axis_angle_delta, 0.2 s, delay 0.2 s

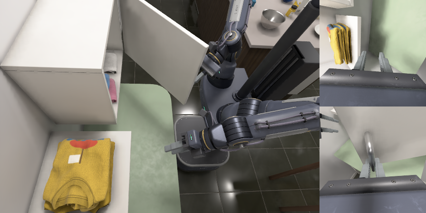R 336 96 1170, 68 45 -58, 56 -83 0, 12. L 430 368 1137, 75 2 -66, -66 -2 -75, 33. Base. Camera 532 553 1735, -10 -51 -85, -100 5 9

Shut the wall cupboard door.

right position: 4.3 4.0 -0.2; rotation: 0.00 0.01 -1.00 4.4; gripper: 0.0
left position: 0.0 0.0 0.0; rotation: 0.79 0.21 -0.58 0.1
base: 0.0 0.0 0.0
